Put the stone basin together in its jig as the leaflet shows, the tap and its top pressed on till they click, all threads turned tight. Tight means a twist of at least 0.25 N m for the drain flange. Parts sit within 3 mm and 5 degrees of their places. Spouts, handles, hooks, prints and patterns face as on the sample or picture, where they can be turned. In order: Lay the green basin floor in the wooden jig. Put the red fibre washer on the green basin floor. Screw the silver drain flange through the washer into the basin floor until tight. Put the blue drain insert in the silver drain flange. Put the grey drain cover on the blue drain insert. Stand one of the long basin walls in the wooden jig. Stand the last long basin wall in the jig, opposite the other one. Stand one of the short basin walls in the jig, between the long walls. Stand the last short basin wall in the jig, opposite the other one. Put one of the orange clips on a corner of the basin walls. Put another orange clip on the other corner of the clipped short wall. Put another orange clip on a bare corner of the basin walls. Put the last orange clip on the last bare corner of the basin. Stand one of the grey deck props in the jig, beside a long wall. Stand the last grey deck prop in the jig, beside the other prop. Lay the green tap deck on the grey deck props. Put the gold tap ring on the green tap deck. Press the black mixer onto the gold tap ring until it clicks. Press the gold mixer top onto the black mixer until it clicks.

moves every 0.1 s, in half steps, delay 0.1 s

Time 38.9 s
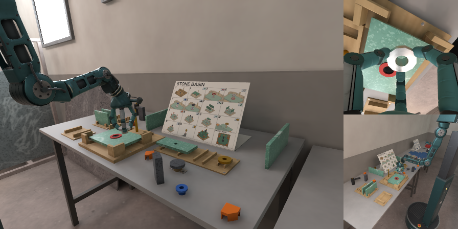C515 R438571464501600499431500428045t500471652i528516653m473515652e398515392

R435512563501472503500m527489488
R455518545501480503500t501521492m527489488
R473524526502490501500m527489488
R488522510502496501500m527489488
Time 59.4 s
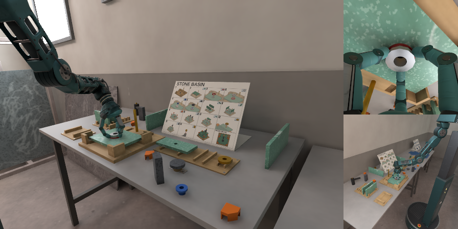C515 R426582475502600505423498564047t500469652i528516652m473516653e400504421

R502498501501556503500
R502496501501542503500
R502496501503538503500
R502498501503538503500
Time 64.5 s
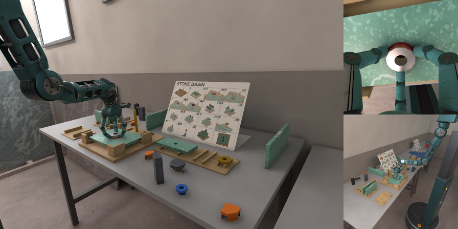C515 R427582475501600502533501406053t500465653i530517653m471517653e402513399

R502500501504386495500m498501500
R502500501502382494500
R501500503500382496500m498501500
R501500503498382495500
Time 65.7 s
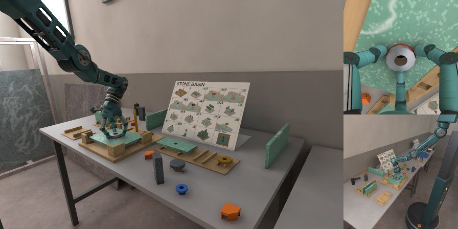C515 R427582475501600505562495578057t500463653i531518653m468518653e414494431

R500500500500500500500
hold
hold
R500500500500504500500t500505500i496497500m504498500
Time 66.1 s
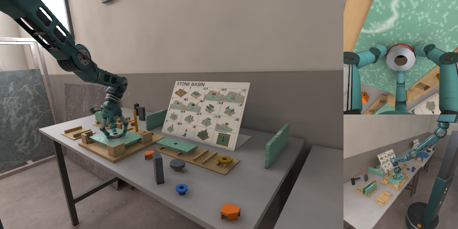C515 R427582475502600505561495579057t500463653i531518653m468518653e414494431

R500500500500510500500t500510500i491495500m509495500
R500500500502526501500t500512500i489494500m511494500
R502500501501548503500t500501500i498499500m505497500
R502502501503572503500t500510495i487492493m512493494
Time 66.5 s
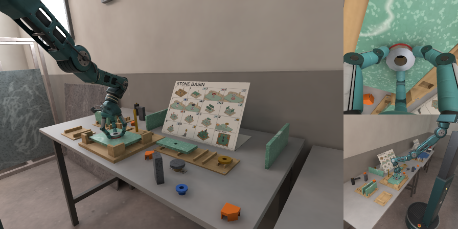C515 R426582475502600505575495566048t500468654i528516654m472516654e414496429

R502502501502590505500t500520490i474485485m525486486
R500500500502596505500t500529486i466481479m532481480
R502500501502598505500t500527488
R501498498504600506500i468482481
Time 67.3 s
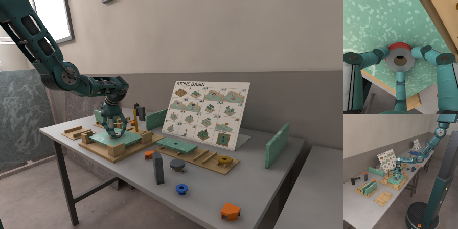C515 R427582475502600504587500451044t500469652i526515652m474515651e409509408

R498498499503542503500
R498500499503540503500
R498500499504540501500
R498498499501540503500
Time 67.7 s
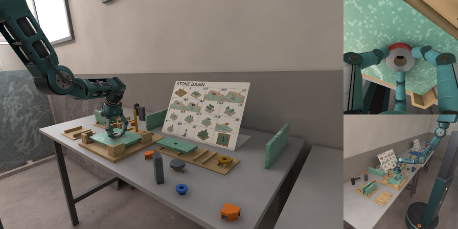C515 R427582475501600503571501430044t500469652i526515652m474515651e407510405

R498500499501540503500
R498500499501540503500
R498500499502540501500
R498500499499540502500
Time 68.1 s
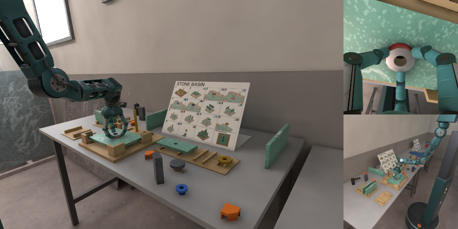C515 R427582475501600502546502411044t500470652i526515652m473516651e404512401

R498498499499538502500
R500500500500498500500
R498500499
hold
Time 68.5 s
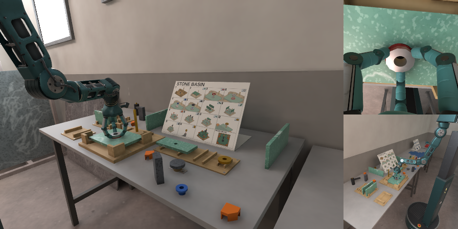C515 R427582475500600502540502409044t500470652i525514652m472516652e404512400

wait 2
R498498499t500523490i472484485m529483485
Rt500511496i487492495m514492495
Rt500499500i500500501m500500501
Ri501500500m499500500
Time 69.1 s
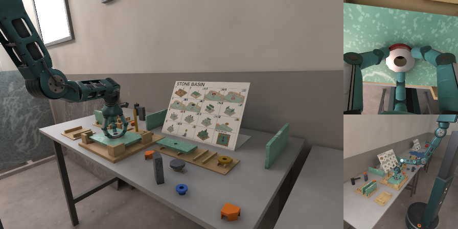C515 R427582475500600502540502408045t500469652i526515652m472516652e403512400

R498498499t500498500i501501500m499501500
Rt500498500i501501499m499501499
Rt500497500i502501499m497502500
Rt500494500i506504499m495503500
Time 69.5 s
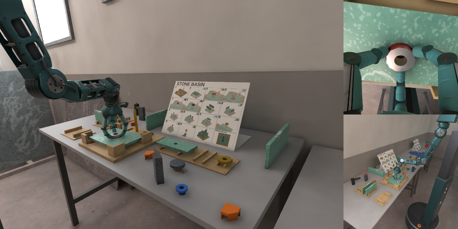C515 R427582475501600502540502408052t500466652i529517652m470517652e403512400

Rt500495500i507504500m496502500
Ri505503500m498501500
Rt500497500m498501500
Rt500497500i502501500m497502500
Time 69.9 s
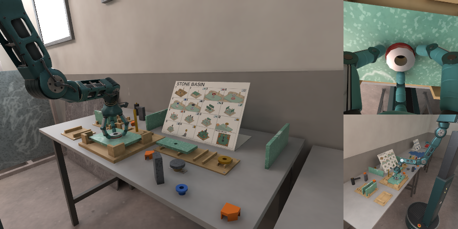C515 R427582475501600502540502409063t500461652i535520652m466520652e403512400

Rt500497500
hold
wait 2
R500480500t500505500i496498500m504498500
R502460494500502500500
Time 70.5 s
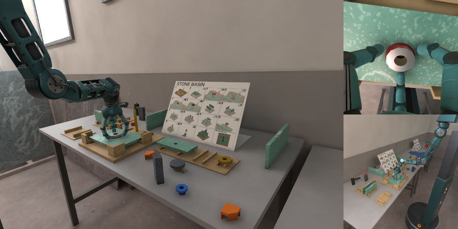C515 R427582475501600502540502409067t500458652i536521652m463521652e403513400

R516452474500506500500
R533458446500510500500t500504500i497498500m504498500
R552464419499514502500t500501500i499500500m501500500
R564468398499518502500t500507499i491495498m509495498
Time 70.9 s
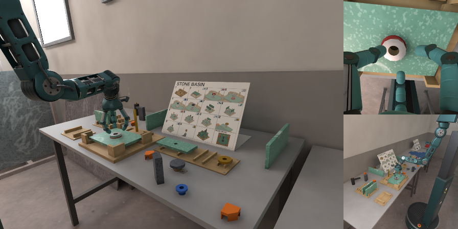C515 R432572468501600503536502407057t500464652i532518652m468519652e402514393

R571472386497520501500t500501500i499500500m501499500
R572474384497520501500t500507498i492496498m508495498
R574474385497522501500t500498500i502501501m498501501
R576474385497522501500t500498501
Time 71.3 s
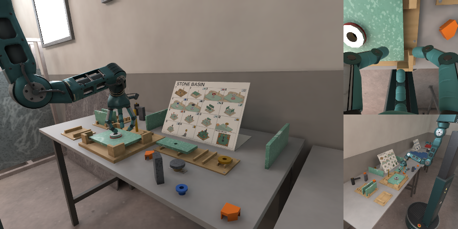C515 R446566444500600502522502402046t500469651i527515651m473515651e399516384

R576476383496522500500
R577480382496522500500i502501501
R578482384497522501500
R580486385497524501500
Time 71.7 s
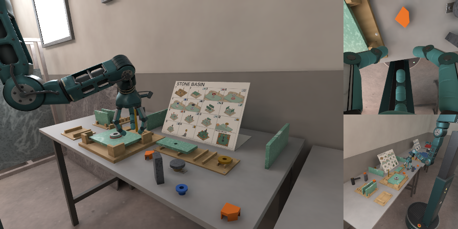C515 R462561420499600501506501400052t500465653i529517652m470517652e403515381

R581492383497526501500
R583502384496528500500
R584520391496530499500
R587538396496532499500
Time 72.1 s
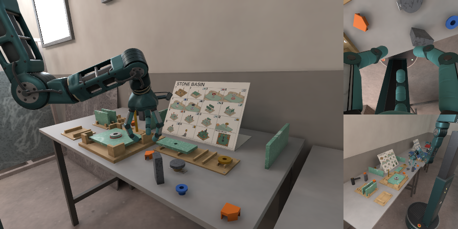C515 R478560396498600501487501401052t500465653i530517652m470517652e413513377

R582560409498534499500
R575574426499534497500
R561578446498530495500
R548572463498524495500
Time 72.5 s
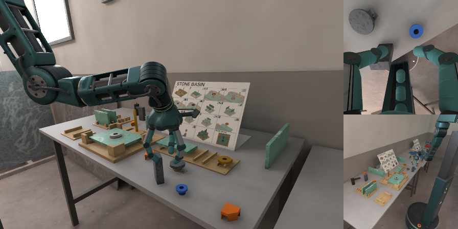C515 R494573378499600501463500407052t500465653i530517652m470517652e425509372

R529560479499516497500
R514546490
R505526498499502497500
hold
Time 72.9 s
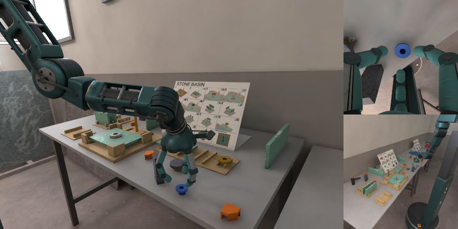C515 R500585374500600500455500411052t500465653i530517652m470517652e430506370

hold
hold
hold
hold
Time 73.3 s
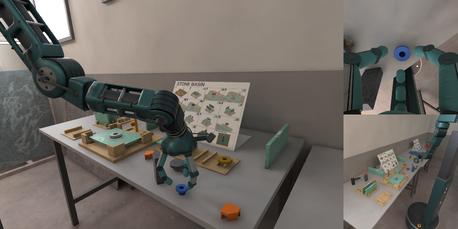C515 R500585374501600500454500411052t500465653i530517652m470517652e430507370

hold
R501500503
hold
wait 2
R500512496
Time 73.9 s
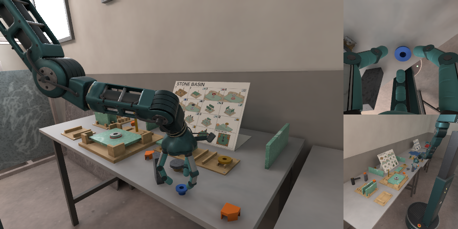C515 R500585374501600500454500411052t500465653i530517652m470517652e430507371

R499522491499502502500
R498526493
R499524497
hold
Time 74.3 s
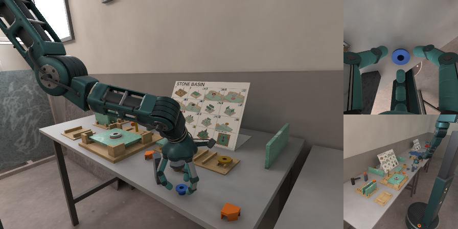C515 R500590373500600500454500411052t500465653i530517652m470517652e433505370

hold
R500500500
hold
hold
Rt500503500i498499500m502499500
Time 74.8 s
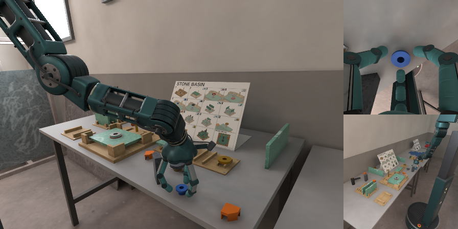C515 R500591373500600500454500411052t500465653i530517652m470517652e433505370

Rt500509500i493496500m507496500
Rt500512500i490494500m510494500
Rt500512500i490494500m510494500
Rt500506500i495497500m509495500
Rt500501500i499499500m501500500
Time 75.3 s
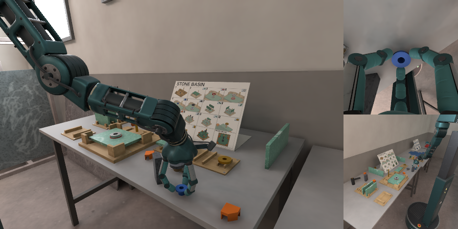C515 R500591373500600500454500411032t500477653i521512653m479512653e433505370

Rt500504498i495497497m504498497
Rt500505497i493496496m506497496
Rt500504498i494497497m505497497
Rm505497498
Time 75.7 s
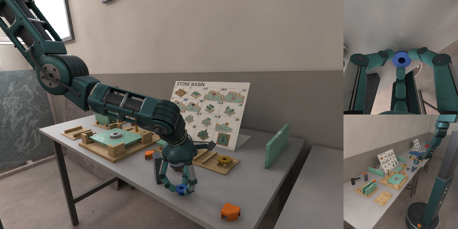C515 R500591373500600500454500411031t500478652i521512652m479512652e433505370

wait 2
R500480500t500504498
R500458504500498500500i494497498
R503438520500494500500
R506422541501490503500m506497498
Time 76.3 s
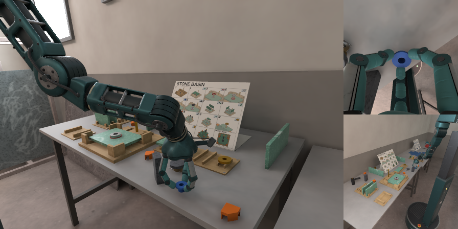C515 R500585374500600500455500411031t500478652i521512652m479512652e430507371

R504414557501486503500t500505499i493496498
R500414568501484503500i493496497m507496497
R488422581499482502500
R476436591499484502500t500505498
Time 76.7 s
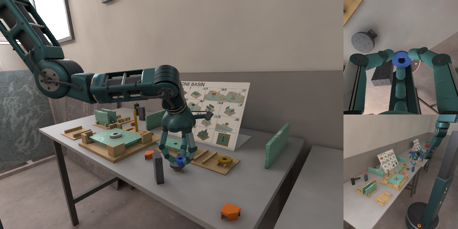C515 R500570384499600500462500407030t500478652i521512652m479512652e429508374

R461454598501486503500
R449470600501486503500
R442486598502486501500
R436494595502488501500
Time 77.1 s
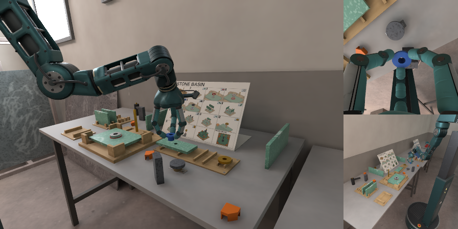C515 R491559407498600499474499403030t500478652i521512652m479512652e422510383

R431502591502490501500
R427508590500490500500
R424512587501488498500
R421514585503488499500
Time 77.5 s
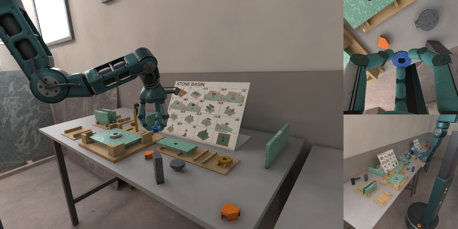C515 R477559426498600499482499402030t500478652i521512652m479512652e412513387

R419516583502490501500
R419518583502490501500
R418520580502490501500
R419520578503490499500
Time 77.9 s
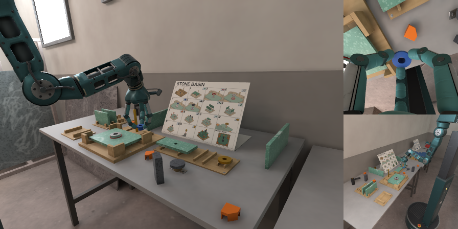C515 R460563444499600500490500400030t500478652i521512652m479512652e405515388

R417522578501490498500
R417522578500490500500
R419522578502490501500
R422522577502490501500
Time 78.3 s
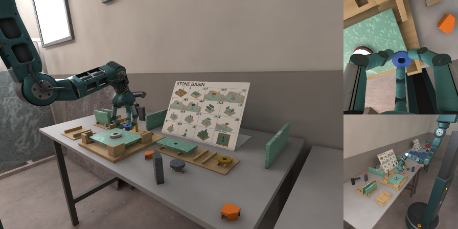C515 R442567460500600499497499400030t500478652i521512652m479512652e401515391

R430520567503490499500
R441520555503492499500
R461526536
R478530519500498500500
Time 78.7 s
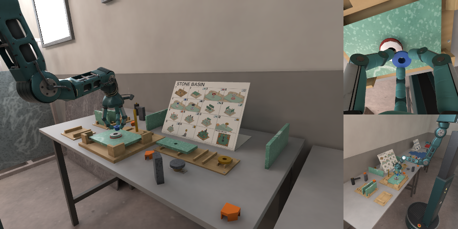C515 R429572473501600500504500400030t500478652i521512652m479512652e400514396

R493520508
R499506502
hold
hold
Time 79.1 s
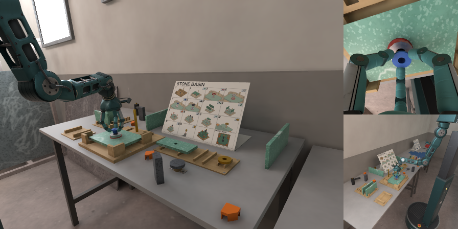C515 R427575475501600500504500400030t500478652i521512652m479512652e400514397

hold
hold
R499504502502500501500
R499508504
R499512502
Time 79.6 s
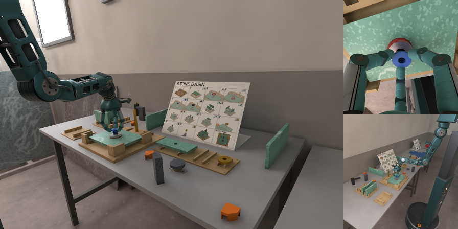C515 R427576475500600501504501400030t500478652i521512652m479512652e400514397

R499510502
R500510500m507497498
R500510500
R500510500
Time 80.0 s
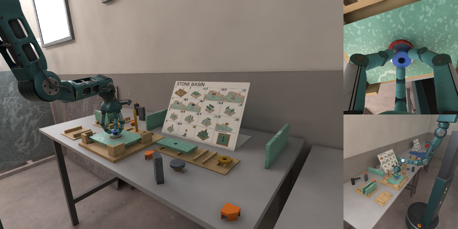C515 R427578475500600501504501400030t500478652i521512652m479512652e400514397

R500508500
hold
hold
R500504500499500502500t500504498i494497498m505498498
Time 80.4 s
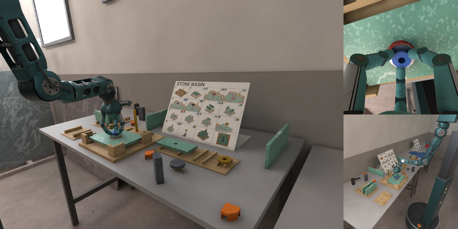C515 R427579475500600501504501400030t500478652i521512652m479512652e400513398

Rt500501499i498499499m502499499
Rt500499500i501500500m499500500
R500502500t500499500i501501500m499501500
Rt500498500i502501500m498501500
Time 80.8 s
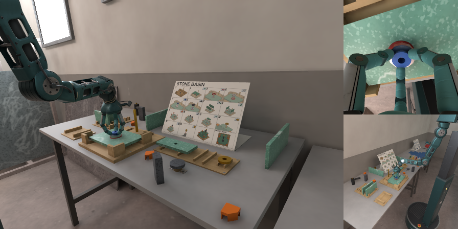C515 R427579475500600501504501400032t500476652i521512652m479512652e401513398

Rt500498500i503502500m498501500
Rt500494500i506503500m494503500
Rt500494500i508504501m493504501
Rt500495500i508504501m492505501
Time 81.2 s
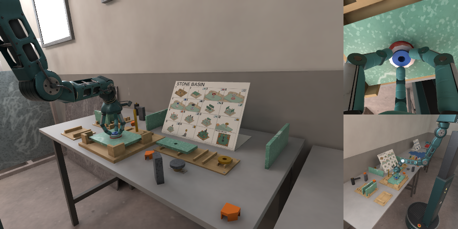C515 R427579475500600501504501400039t500472652i524514651m476514652e401513398

Ri506504501
R500498500t500497500
R500482500t500492500i505503500m495503500
R504466495t500487500i508505500m491505500
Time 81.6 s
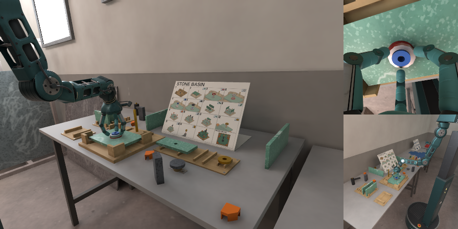C515 R427579475499600501504501400052t500468652i531518652m470518653e400514397

R523466479500504500500m493504500
R544480457500508500500
R564494439500514500500
R574502428500516500500
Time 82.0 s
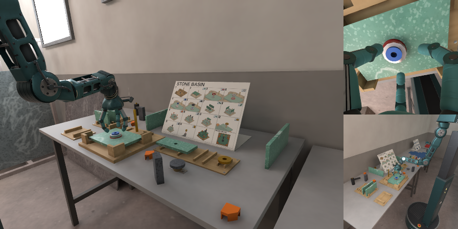C515 R431573471500600501501501400071t500456652i538522652m463522653e400514395

R580506424500516500500
R578508423498516499500
R580506424498518499500
R580506424498518499500
